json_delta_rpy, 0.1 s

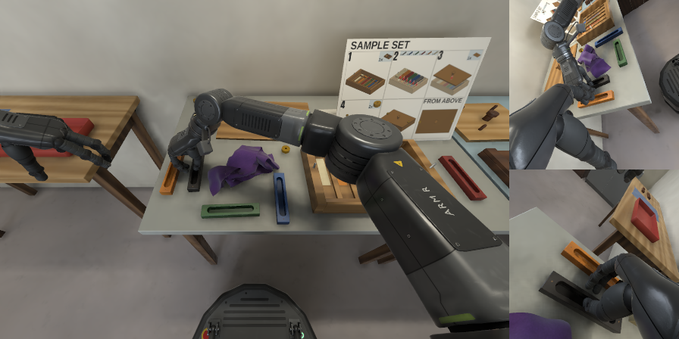R 504 193 21, 0 0 -100, -5 100 0, 13, tips 15 33 125, 24 61 126, 6 61 126, -9 40 66, -21 39 60. L 399 378 154, 0 0 -100, -34 94 0, 96, tips 15 12 123, 23 -106 124, 6 -106 125, -10 -40 66, -21 -38 60. Base. Head 0 43. Camera 162 3 467, 60 0 -80, 0 -100 0

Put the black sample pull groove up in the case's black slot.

{"right": {"grip": 0.10, "thumb": {"thumb_x": 0.0, "thumb_y": 3.0, "thumb_z": 0.0}, "index": {"index_x": 0.0, "index_y": -3.0, "index_z": 0.0}, "middle": {"middle_x": -0.2, "middle_y": -3.6, "middle_z": 0.0}}}
